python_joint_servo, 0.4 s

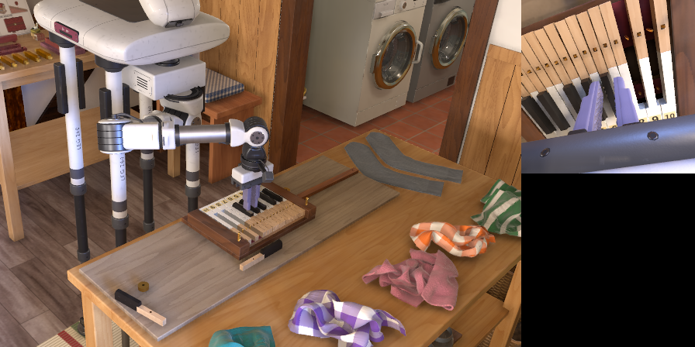R joints 74 105 -76 124 -70 92 57, 615 -56 96, 0 0 -100, -8 -100 0, 15. Torso joints 578. Base. Camera 1625 -1131 1043, -58 64 -50, 71 70 7
arm.servo_j([1.286, 1.837, -1.330, 2.160, -1.214, 1.614, 0.996])
arm.gripper.move(0.015)
torso.move(0.578)
base.move(0.000, 0.000, 0.000)

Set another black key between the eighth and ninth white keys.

arm.servo_j([1.236, 1.916, -1.440, 1.976, -1.202, 1.552, 1.481])
arm.gripper.move(0.022)
